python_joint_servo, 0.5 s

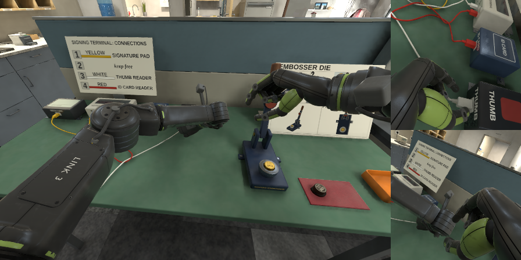R joints 148 62 -127 128 -87 23 -134, 430 -103 265, 25 52 -82, 75 43 50, 15, tips 14 25 124, 15 68 125, 7 43 74, -10 41 66, -21 39 60. L joints 93 1 -106 60 -124 101 14, 650 103 48, 78 15 -61, 37 -90 24, 16, tips 17 -25 124, 15 -69 125, 6 -43 75, -10 -41 64, -21 -39 59. Torso joints 272. Base. Head 5 39. Camera 108 6 452, 77 7 -63, 9 -100 0
right.servo_j([2.591, 1.090, -2.209, 2.228, -1.525, 0.398, -2.336])
right.gripper.move(0.015)
right.move_thumb(0.014, 0.025, 0.124)
right.move_index(0.015, 0.068, 0.125)
right.move_middle(0.007, 0.043, 0.074)
right.move_ring(-0.010, 0.041, 0.066)
right.move_little(-0.021, 0.039, 0.060)
left.servo_j([1.625, 0.020, -1.856, 1.053, -2.164, 1.769, 0.246])
left.gripper.move(0.016)
left.move_thumb(0.017, -0.025, 0.124)
left.move_index(0.015, -0.069, 0.125)
left.move_middle(0.006, -0.043, 0.075)
left.move_ring(-0.010, -0.041, 0.064)
left.move_little(-0.021, -0.039, 0.059)
torso.move(0.272)
base.move(0.000, 0.000, 0.000)
head.move(0.094, 0.681)

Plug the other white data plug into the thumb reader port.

right.servo_j([2.592, 1.089, -2.208, 2.227, -1.522, 0.399, -2.337])
right.move_thumb(0.014, 0.026, 0.124)
right.move_middle(0.006, 0.043, 0.073)
right.move_ring(-0.010, 0.041, 0.065)
left.servo_j([1.810, 0.187, -1.796, 1.424, -2.027, 1.836, 0.280])
left.move_thumb(0.016, -0.024, 0.124)
left.move_index(0.015, -0.068, 0.125)
left.move_middle(0.006, -0.043, 0.074)
left.move_ring(-0.010, -0.040, 0.066)
left.move_little(-0.021, -0.039, 0.058)
head.move(0.092, 0.681)
